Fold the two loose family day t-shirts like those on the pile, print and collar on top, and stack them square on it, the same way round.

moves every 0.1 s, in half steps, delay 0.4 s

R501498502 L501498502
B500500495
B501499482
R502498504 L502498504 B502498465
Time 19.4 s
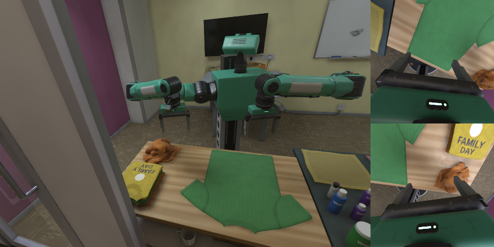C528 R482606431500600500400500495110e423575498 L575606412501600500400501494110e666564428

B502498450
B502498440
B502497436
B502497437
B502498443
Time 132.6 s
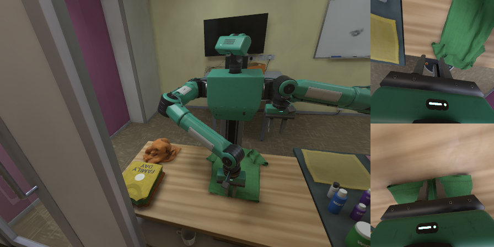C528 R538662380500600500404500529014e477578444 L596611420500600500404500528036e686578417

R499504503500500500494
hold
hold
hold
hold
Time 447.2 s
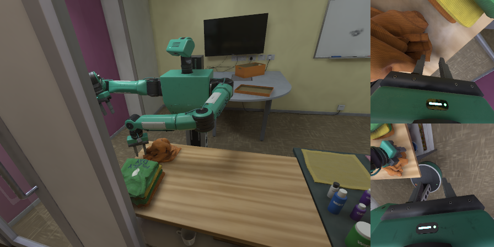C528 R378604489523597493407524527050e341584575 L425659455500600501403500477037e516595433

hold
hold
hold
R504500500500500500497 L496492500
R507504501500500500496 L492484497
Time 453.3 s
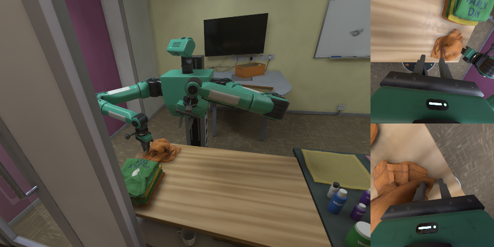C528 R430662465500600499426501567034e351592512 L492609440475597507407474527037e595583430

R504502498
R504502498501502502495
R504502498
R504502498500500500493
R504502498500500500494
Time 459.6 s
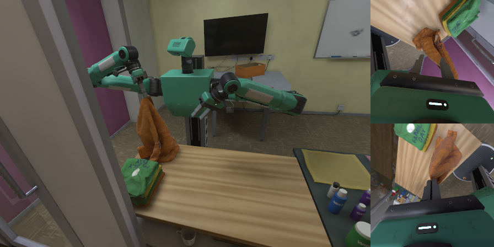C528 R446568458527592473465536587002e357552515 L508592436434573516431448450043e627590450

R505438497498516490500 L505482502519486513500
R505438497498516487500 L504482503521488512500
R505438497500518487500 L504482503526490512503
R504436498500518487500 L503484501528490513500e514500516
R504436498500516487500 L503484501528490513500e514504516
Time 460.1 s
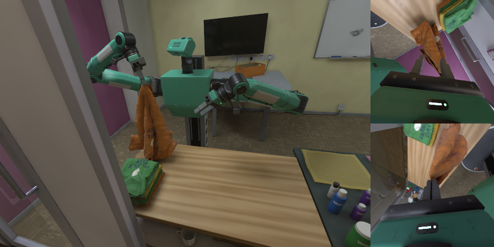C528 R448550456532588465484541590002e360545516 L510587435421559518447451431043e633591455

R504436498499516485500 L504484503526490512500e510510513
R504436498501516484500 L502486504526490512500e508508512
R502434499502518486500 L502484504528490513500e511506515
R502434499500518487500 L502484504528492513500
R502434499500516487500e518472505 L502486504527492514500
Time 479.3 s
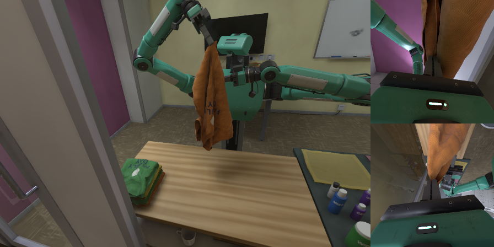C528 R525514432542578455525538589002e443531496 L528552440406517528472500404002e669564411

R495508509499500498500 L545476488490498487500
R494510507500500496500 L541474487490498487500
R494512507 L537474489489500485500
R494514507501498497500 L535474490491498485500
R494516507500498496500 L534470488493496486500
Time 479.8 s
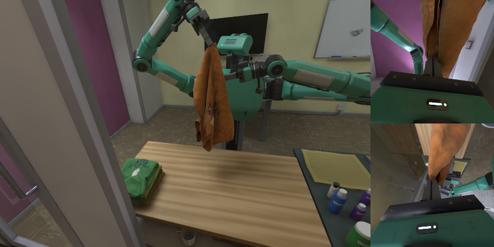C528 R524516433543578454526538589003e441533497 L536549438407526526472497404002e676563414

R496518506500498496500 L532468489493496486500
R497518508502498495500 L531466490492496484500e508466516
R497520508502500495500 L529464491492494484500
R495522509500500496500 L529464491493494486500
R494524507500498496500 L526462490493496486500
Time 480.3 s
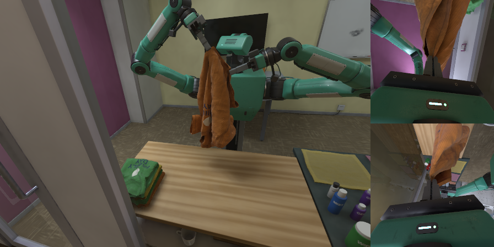C528 R522520434547576455526537589003e437537498 L546542434411540522473492404002e680557418

R496524506502498495500 L522462490495496485500
R500514504 L513476494
L504490500
L504496503498500501500
L502498504
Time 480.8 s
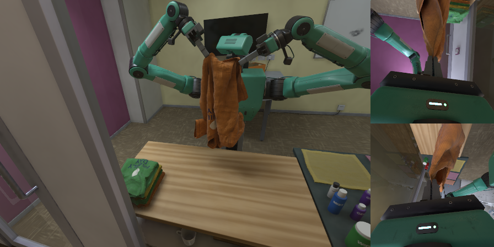C528 R521526435551574457526535590003e433543500 L553532430417554515476490403002e680547422

R501500502
hold
hold
R500500500
hold
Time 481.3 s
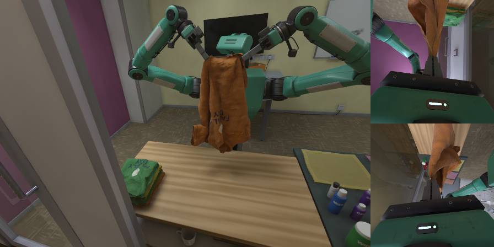C528 R521527435551574457526534590002e432543500 L555530430419556514477489403002e679546422

hold
hold
hold
hold
hold
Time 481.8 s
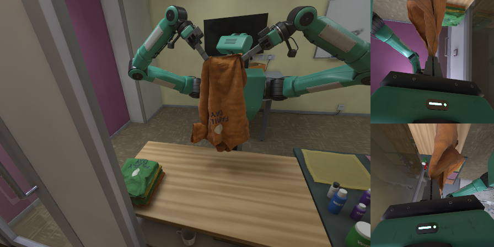C528 R521528435551574457526534590003e432544500 L554530430419556514477490403002e679546422

hold
hold
hold
hold
hold
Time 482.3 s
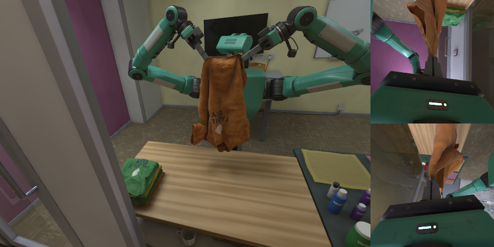C528 R521528435551574457527534590003e432544500 L554530430419556514477490403002e679546422

hold
hold
hold
hold
hold
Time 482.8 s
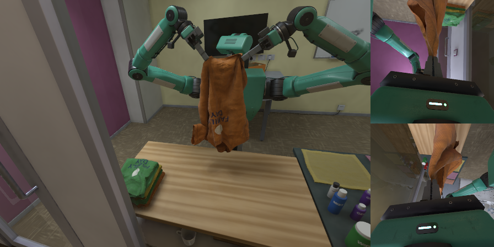C528 R521528435551574457527534590003e432544500 L554530430419556514477490403002e679546422

hold
hold
hold
hold
hold
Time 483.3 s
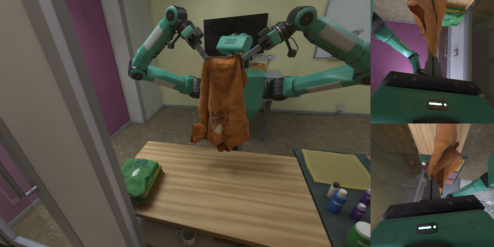C528 R521528435551574457527534590003e432544500 L554530430419556514477490403002e679546422

hold
hold
hold
hold
hold
hold
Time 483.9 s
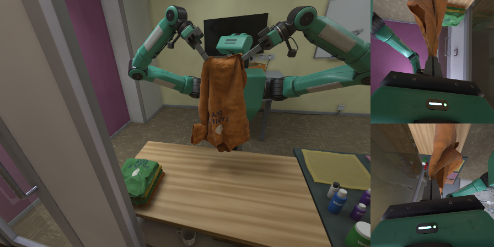C528 R521528435551574457526534590003e432544500 L554530430419556514477490403002e679546422

hold
R502498504498500501510 L501498502502498499500
R502496504498500501514 L503498501
L504496503501498497500
R502498504500500500509 L503496501501498497500
L503496501502498499500
R500498504499500498500 L504494500504496498500
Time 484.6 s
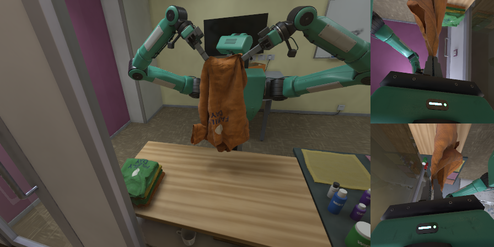C528 R521528435551574457526535590016e432544500 L554530430419557513477491403002e679546422

R494500505501498493500 L510492498508488494500
R486506509503496488504 L512488497515478491500
R476512509504496485500 L515484495517474490500
R468516513503496483500 L520480491517476490500
R464520513501496484500e471544532 L525476488517476490500
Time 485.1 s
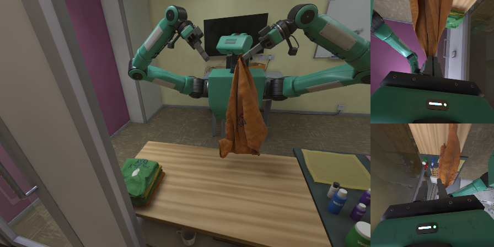C528 R520528436553573457527534590025e431545501 L556529429420559512482495402002e679544423

R462526513502496486504e471546536 L527474487519474489500
R463530515504496485500e472548535 L527474487517474490500
R467532514504496485500 L526476485517476490500
R476532509504496485500 L524478486517476490500
R485534505503496483503 L521482488517474490500e498474519
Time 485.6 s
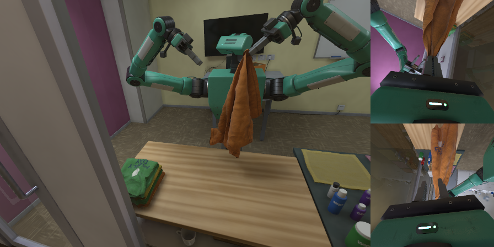C528 R512533438565565461528527592033e424556508 L561524426425565504506513401002e681538428

R493536503501496484500 L518484491516474492500e500478520
R499538503501496484500 L516486492515474495500e501484515
R503540501501498484500 L514488493514474498500e502486513
R505546497500498482504 L514488491514474498500e502486513
R508552498500498482500 L514488493514476498500e499486512
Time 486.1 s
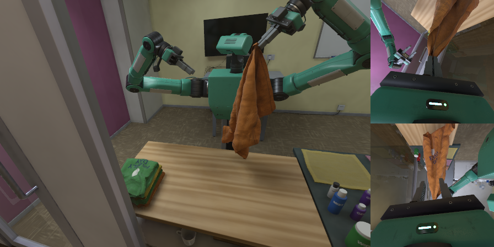C528 R505543440576555465528520594036e418568517 L567518422431572498531527409002e681531433

R507556497501498484500 L513490494516476497500
R509560496503498483500 L513490494515474495500
R513562494502496481503 L512492492514474496500
R516566492500498482500 L508492494514474498500
R520568491500498482500 L508492494514474498500
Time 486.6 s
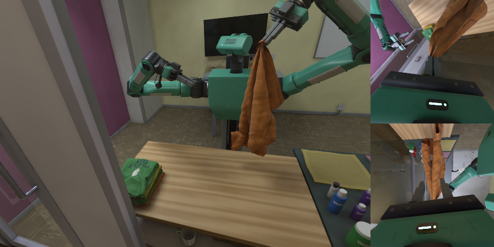C528 R506557439584543468529515595040e416579524 L570516419434575492552538424002e682528437

R526572490501498484500e497528504 L509494496514476496500
R528570489501498484500e502526495 L507496497514478496500
R517542494 L505498497510486498500
R506514499 L503496501
R504498503500500500500
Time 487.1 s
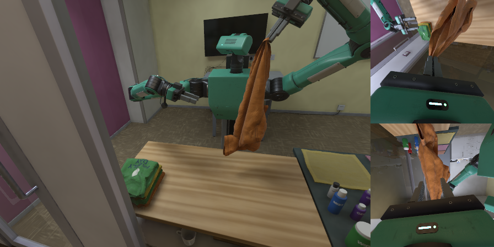C528 R511576436591528470528509596043e415588528 L572514417440579487570545445002e681524440

hold
R501498502
hold
L503500501
hold
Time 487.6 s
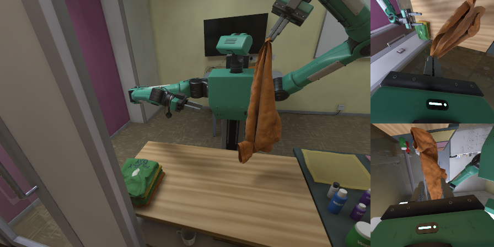C528 R513581435593524471528507596043e415590528 L573514416441580487574546451002e680522441

L504498503
L504498503
L504498503
hold
hold
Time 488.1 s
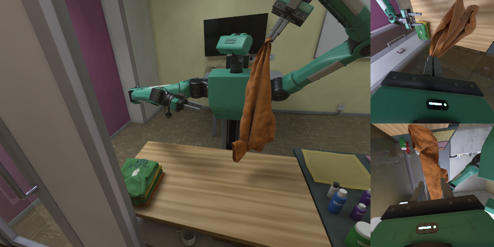C528 R513581435593524471528507596043e415590528 L573514416441580487574546451002e680522441

hold
hold
hold
hold
hold
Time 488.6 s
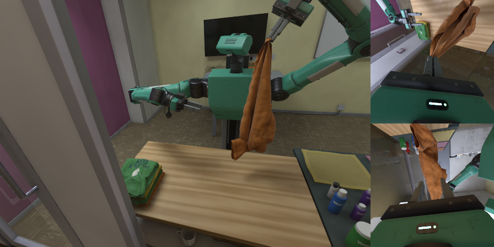C528 R513581435593524471528507596043e415590528 L573514416441580487574546451002e680523441

hold
hold
hold
hold
hold
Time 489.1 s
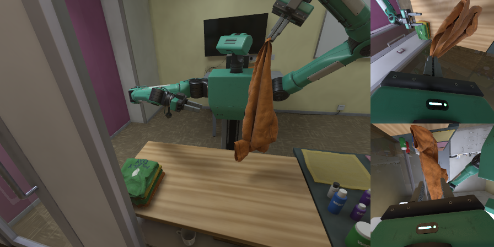C528 R513581435593524471528507596043e415590528 L573514416441580487574546451002e680523441

hold
hold
hold
hold
hold
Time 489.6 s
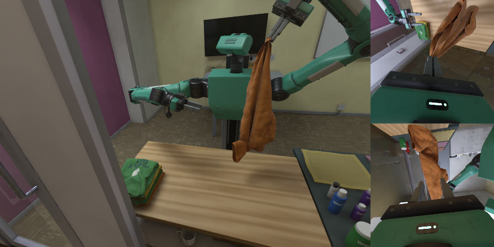C528 R513581435593524471528507596043e415590528 L573514416441580487574546451002e680523441

hold
hold
hold
hold
hold
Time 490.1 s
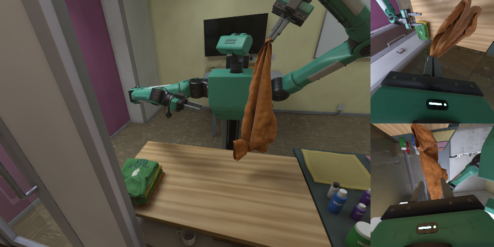C528 R513581435593524471528507596043e415590528 L573514416441580487574546451002e680523441

hold
hold
hold
hold
hold
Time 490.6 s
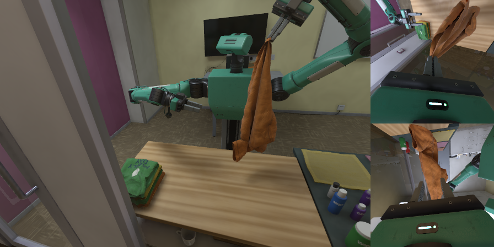C528 R513581435593524471528507596043e415590528 L573514416441580487574546451002e680523441

hold
hold
hold
hold
hold
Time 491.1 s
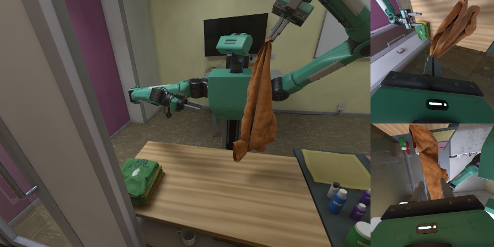C528 R513581435593524471528507596043e415590528 L573514416441580487574546451002e680523441

hold
hold
hold
R505496502 L504498503505488502500
R506492504 L502498504512478503500
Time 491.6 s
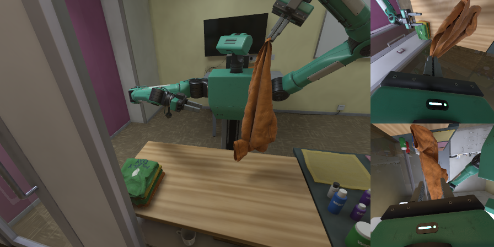C528 R513581435593524471528507596043e415590528 L573514416441580487574546451002e680523441

R506490504501500497500 L502498504515476504500
R505490502 L501498502515478504500
R507492501 L503498501514478502500
R507492501500500500497 L503498501516476501500e498488514
R508492503501500497500 L502498504515476504500
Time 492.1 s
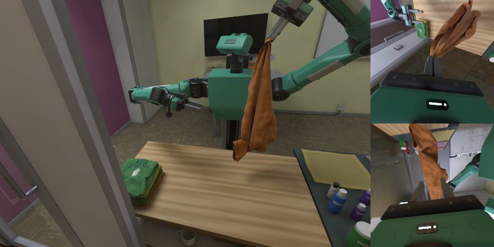C528 R514580435593523471528507596043e415590527 L573514417442580486578551464002e681522442

R506490504 L502498504515476504500
R506490504 L504498503514476502500
R505492502502500499500 L503498501514476502500
R507492501 L501498502515476504500
R507492501501500497497 L501498502515476504500
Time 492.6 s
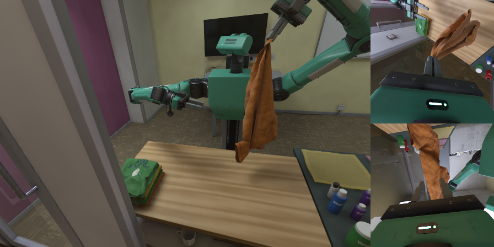C528 R515578435593522471528505596040e415590526 L573514417443580484582556490002e681519445

R508492503 L504498503514478502500
R506492504 L502498504514478502500
R506490504501500497500 L502498504515476504500
R506490504501500497497 L504498503515476504500
R507492501 L503498501514476502500
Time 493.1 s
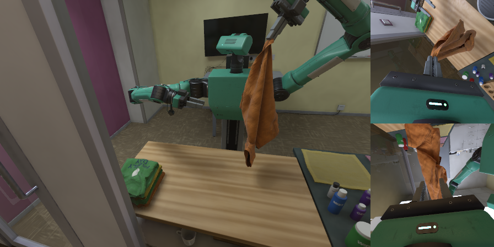C528 R516576435594521472528504596037e415590525 L573514416445582483579558519002e680517448

R507492501502500499500 L501498502514476502500
R505492502 L501500502515478504500
R506490504501500497500 L502500504515478504500e496504491
R508490503 L504498503514476502500
R507492501499500498497 L503498501514476502500
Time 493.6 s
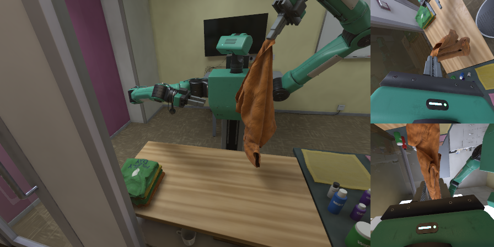C528 R518575436594520472528502596034e415590524 L573514416447583482571556542002e680515450

R505492502 L502498504517476503500
R506492504502500499500 L502498504515476504500
R506492504 L504498503515476504500e495500494
R508492503501500497500 L504498503514478502500e492508484
R505494502
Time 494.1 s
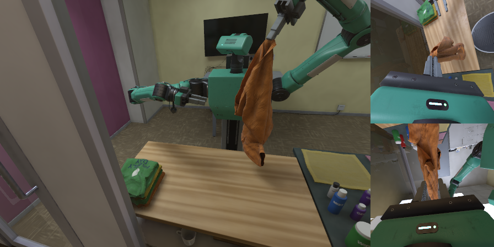C528 R519573436594518472528502596031e415589523 L573514416448584482558550565002e679514451

L503498501503496501500
L502498504
hold
hold
hold
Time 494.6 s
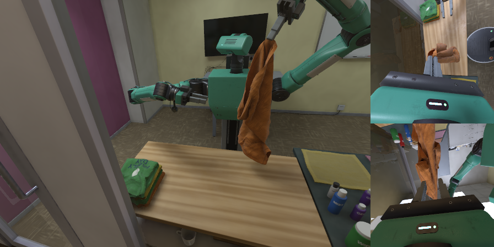C528 R520571436595517472528500596031e415589523 L573514416449584483546544577002e678514449

R503498501
R504496500
hold
hold
hold
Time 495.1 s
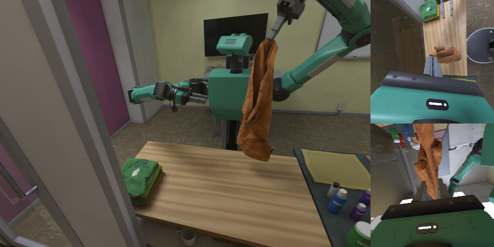C528 R520571436595517472528500596031e415589523 L573514416449584482546544577002e678514449

hold
hold
hold
hold
hold
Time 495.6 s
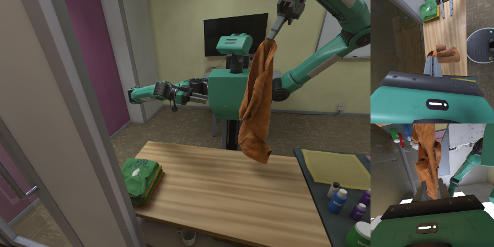C528 R520571436595517472528500596031e415589522 L573514416449584482546544577002e678514449

hold
hold
hold
hold
hold
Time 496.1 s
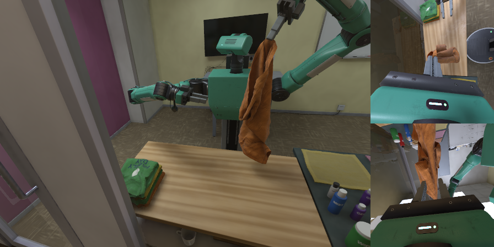C528 R520571436595517472528500596031e415589522 L573514416449584482546544577002e678514449

hold
hold
hold
hold
hold
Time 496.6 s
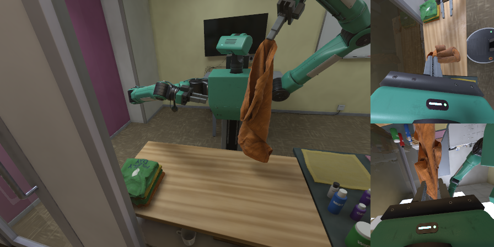C528 R520571436595517472528500596031e415589522 L573514416449584482546544577002e678514449

hold
hold
hold
hold
hold
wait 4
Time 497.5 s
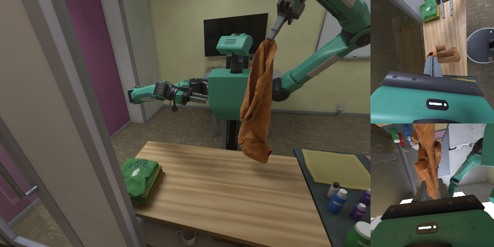C528 R520571436595517472528500596031e415589522 L573514416449584482546544577002e678514449

hold
hold
hold
hold
hold
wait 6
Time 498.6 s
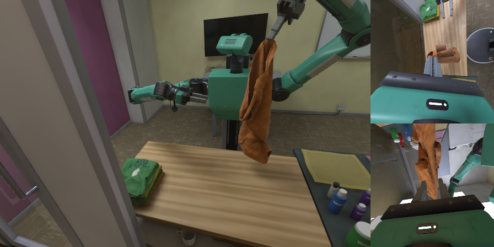C528 R520571436595517472528500596031e415589522 L573514416449584482546544577002e678514449

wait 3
R500500476500488500500
R498500450500478500500e514508422
R500500438500474500500
R499498441501474502500
R498498444500476500500
R499498445500476500500
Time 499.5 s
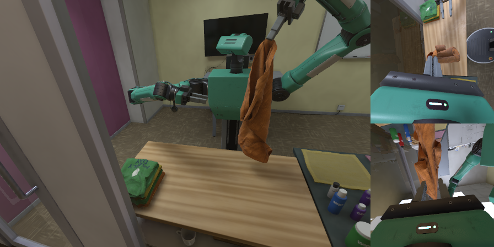C528 R520571432596517478522500597031e417590514 L573513417449584482546544577002e678515449

R499498443500474500500
R499498441498474501500
R499500441498476501500e549490417
R499500447500478500500e553488420
R501498469500486500500
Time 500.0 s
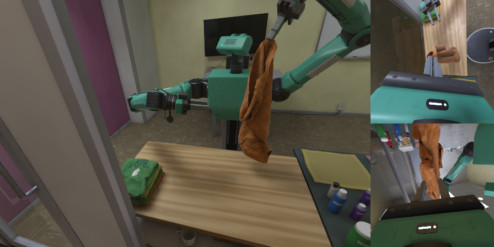C528 R518571414598517505495500600031e426592490 L573514417449584482546544577002e678515449

hold
hold
hold
L501498502
hold
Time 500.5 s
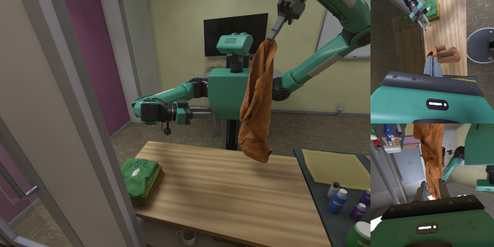C528 R518572402596517520479500598031e436591475 L573514416449584483546544577002e678514449

hold
hold
hold
hold
hold
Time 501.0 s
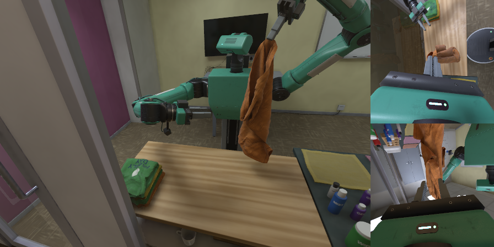C528 R518571402596518520480500598031e436591475 L573514416449584482546544577002e678514449

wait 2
R505502506 L502498504497506499500
R508508512501500497500 L502498504493510499500
R509510514 L501498502493512499500
R509510514501500497500 L501498502493514499500
R509510514 L502500504492514497500
R509510514501500497500 L502500504492512497500
R510508513 L502498504492512497500
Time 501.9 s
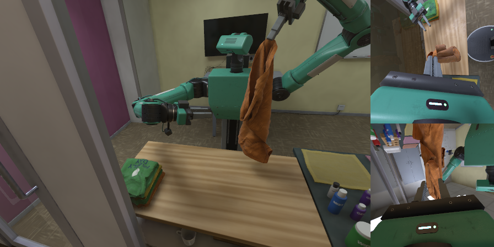C528 R519573404597516520480500598031e435593476 L573514416449584482550546573002e678515448

R509508514499500498500 L501498502493514499500
R509510514501500497500 L501498502493514499500
R508510512501500497503 L501500502490512498500
R509510514501500497500 L502498504490512498500
R509510514 L502498504493514499500
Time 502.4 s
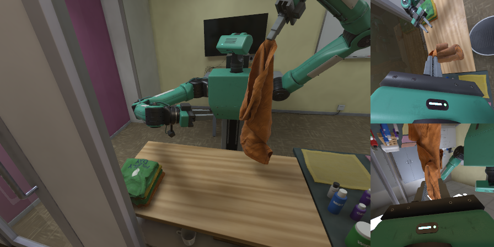C528 R521576407597514520480500598031e433595478 L573514416448584483561550562002e678516447

R510510513499500498500 L502498504493514499500
R510508511498500496500 L501500502493512499500
R504504509501500497500 L501500502495506498500
hold
hold
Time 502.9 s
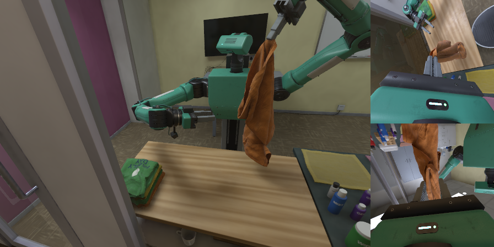C528 R524579410597512520480500598034e432598480 L573514416448584484569553550002e679517445

hold
hold
hold
hold
hold
